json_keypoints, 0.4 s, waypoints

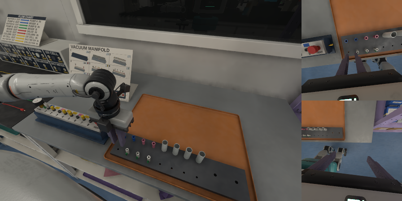R 307 -316 405, 0 0 -100, 0 -100 0, 128. L 320 263 96, 0 1 -100, 13 -99 -1, 24. Base. Head 27 42. Camera 145 38 535, 66 34 -67, 45 -89 0
{"right": {"points": [306.9, -315.9, 524.8, 307.1, -242.1, 404.8, 306.9, -390.1, 404.9]}, "left": {"points": [319.4, 262.3, 216.1, 322.5, 241.1, 96.0, 316.8, 284.7, 96.2]}, "base": [0.0, 0.0, 0.000], "head": [0.470, 0.733]}

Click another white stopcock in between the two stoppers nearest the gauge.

{"right": {"points": [306.9, -316.1, 524.7, 307.0, -242.1, 404.7, 306.9, -390.1, 404.7]}, "left": {"points": [322.8, 234.5, 193.8, 326.0, 212.7, 73.8, 320.3, 256.3, 73.8]}, "base": [0.0, -0.1, 0.000], "head": [0.472, 0.733]}
